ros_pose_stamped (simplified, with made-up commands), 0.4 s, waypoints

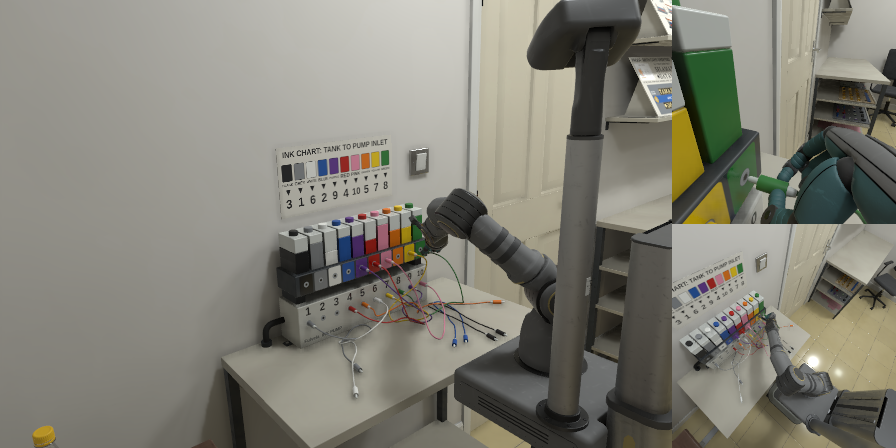R 573 -152 180, 68 -2 -73, -3 -100 0, 2, tips 14 27 91, 16 46 93, 5 38 53. Base. Camera -467 935 696, 79 -56 -26, -59 -81 -5
pose: {position: {x: 0.5733, y: -0.1519, z: 0.1805}, orientation: {x: 0.931, y: -0.017, z: 0.365, w: 0.005}}
gripper: {position: 0.0023}
thumb: {thumb_x: 0.0142, thumb_y: 0.0268, thumb_z: 0.0907}
index: {index_x: 0.0156, index_y: 0.0459, index_z: 0.0929}
middle: {middle_x: 0.0054, middle_y: 0.0377, middle_z: 0.0529}
base: {forward: 0.0000, left: 0.0000, turn_left: 0.000}

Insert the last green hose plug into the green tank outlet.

pose: {position: {x: 0.5807, y: -0.1527, z: 0.1803}, orientation: {x: 0.930, y: -0.017, z: 0.366, w: 0.006}}
gripper: {position: 0.0000}
thumb: {thumb_x: 0.0175, thumb_y: 0.0490, thumb_z: 0.0765}
index: {index_x: 0.0205, index_y: 0.0245, index_z: 0.0745}
middle: {middle_x: 0.0054, middle_y: 0.0377, middle_z: 0.0528}
